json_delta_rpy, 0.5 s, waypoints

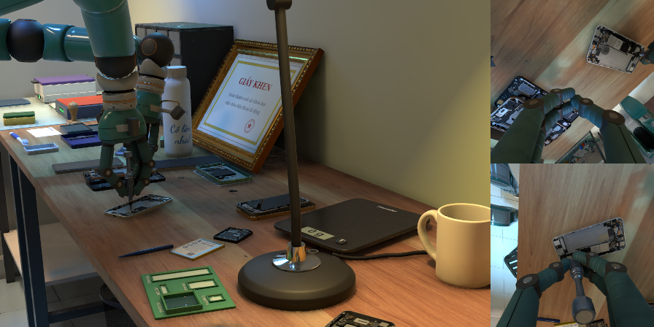R 498 -99 51, 1 0 -100, 96 27 1, 3, tips 0 -9 145, 12 9 146, -12 13 145. L 562 49 56, -29 -12 -95, -70 -65 29, 0, tips 0 6 145, 12 -4 146, -12 -3 146. Base. Camera 172 -1256 391, 43 87 -25, 90 -45 -2

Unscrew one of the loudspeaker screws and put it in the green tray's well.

{"right": {"position": {"x": -1.1, "y": 0.1, "z": 4.0}, "rotation": {"roll": 0.0, "pitch": 0.1, "yaw": -0.1}, "grip": 0.00, "thumb": {"thumb_x": 0.0, "thumb_y": 14.0, "thumb_z": -7.0}, "index": {"index_x": 0.0, "index_y": -5.0, "index_z": -2.0}, "middle": {"middle_x": 0.0, "middle_y": -18.0, "middle_z": -8.0}}, "left": {"position": {"x": -0.2, "y": 0.1, "z": -0.3}, "thumb": {"thumb_x": 0.0, "thumb_y": -1.8, "thumb_z": -0.7}, "index": {"index_x": 0.0, "index_y": 1.5, "index_z": -0.8}, "middle": {"middle_x": 0.0, "middle_y": 1.5, "middle_z": -0.4}}, "base": {"forward": 0.2, "left": 0.0, "turn_left": 0.0}}
